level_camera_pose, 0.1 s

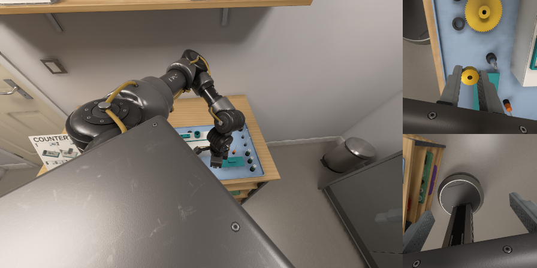R 408 340 -12, 0 100 0, 62 0 -78, 110. L 67 644 297, 1 100 0, 16 0 99, 23. Base. Head 52 54. Camera 733, 0 81 59, 100 0 0
R602585247500600500562500422110 L517661324501600500516500599023 B500500500 E500500

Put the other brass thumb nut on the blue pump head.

L513653328500600500510500599015 E499500
